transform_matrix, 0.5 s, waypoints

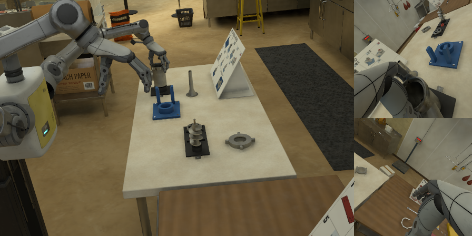R 523 -424 1390, 0 0 -100, 100 0 0, 104, tips 9 -10 133, 25 112 135, 7 113 135, -11 113 131. L 541 732 1022, -1 0 -100, -83 56 1, 73, tips 11 -4 134, 25 -98 138, 7 -89 136, -11 -46 60. Base. Camera 694 -1438 1794, -3 89 -45, 100 -1 -10
right matrix: 0.000 1.000 -0.002 0.523 1.000 0.000 0.000 -0.424 0.000 -0.002 -1.000 1.390; gripper: 0.104; thumb: 0.009 -0.010 0.133; index: 0.025 0.112 0.135; middle: 0.007 0.113 0.135; ring: -0.011 0.113 0.131
left matrix: -0.563 -0.826 -0.009 0.541 -0.827 0.563 0.003 0.732 0.003 0.009 -1.000 1.022; gripper: 0.073; thumb: 0.011 -0.004 0.134; index: 0.025 -0.098 0.138; middle: 0.007 -0.089 0.136; ring: -0.011 -0.046 0.060
base: 0.000 0.000 0.000

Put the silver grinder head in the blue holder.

right matrix: 0.000 1.000 -0.001 0.523 1.000 0.000 0.001 -0.425 0.001 -0.001 -1.000 1.390
left matrix: -0.564 -0.826 0.001 0.541 -0.826 0.564 -0.003 0.731 0.002 -0.002 -1.000 1.024; gripper: 0.082; thumb: 0.010 0.002 0.134; index: 0.025 -0.103 0.138; middle: 0.007 -0.099 0.135; ring: -0.011 -0.045 0.062
